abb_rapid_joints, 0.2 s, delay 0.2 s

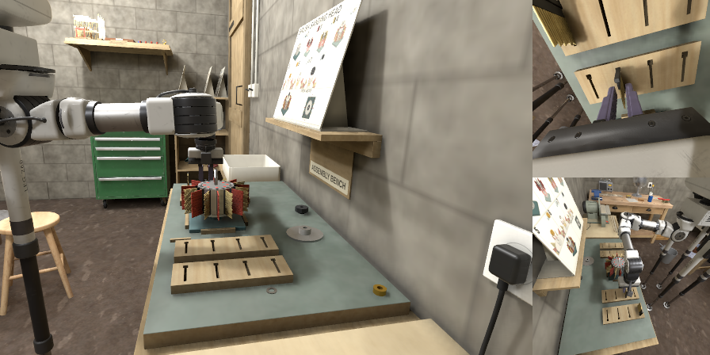R joints 15 94 -93 109 -87 86 0, 610 300 90, 0 0 -100, 100 5 0, 17. Torso joints 615. Base. Camera 632 -762 377, 17 96 -24, 99 -16 3
MoveAbsJ [15.5,93.8,-93.0,108.8,-87.2,85.7,0.1], vmax, fine, tool0;
g_MoveTo 16.9;
Set_torso [614.9];
Set_base [0.0,0.0,0.0];

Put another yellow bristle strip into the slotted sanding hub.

MoveAbsJ [15.5,93.6,-93.3,108.9,-87.5,85.4,-0.4], vmax, fine, tool0;
g_MoveTo 1.8;
Set_base [-0.1,0.0,0.0];
